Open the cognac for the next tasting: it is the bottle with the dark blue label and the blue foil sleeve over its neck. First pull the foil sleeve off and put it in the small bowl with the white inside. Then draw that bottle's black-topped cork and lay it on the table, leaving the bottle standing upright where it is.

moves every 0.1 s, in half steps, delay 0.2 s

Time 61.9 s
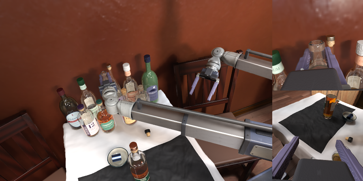C542 R553677421448546428419500559080e604648449 L435651454472504596596500528030e476648384

R504544499e498544501 L504540499e500544500
R502546499e498544501 L504542499e500544500
R502546499e498544501 L503542497e500544500
R504546499e498544501 L503542497e500544500
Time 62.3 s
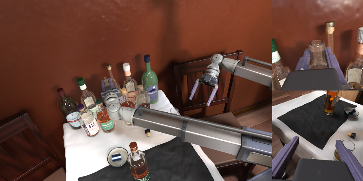C542 R553686421448546428419500559080e604656449 L435660454472503596596500528030e476656384

R504546499e498544501 L504542499e500544500
R504544499e498544501 L504540499e500544500
R502546499e498544501 L502540499e498544501
R502544499e498544501 L502540499e498544501
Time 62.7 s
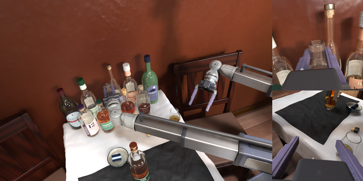C542 R553697421448546428419500559080e604668449 L435671454472503596596500528030e476668384

R502538499e499544503 L504534499e500544500
R504528499e501540502 L504524499e500540500
R504518499e501526502 L504514499e500526500
R504506499e498512501 L504504499e500512500
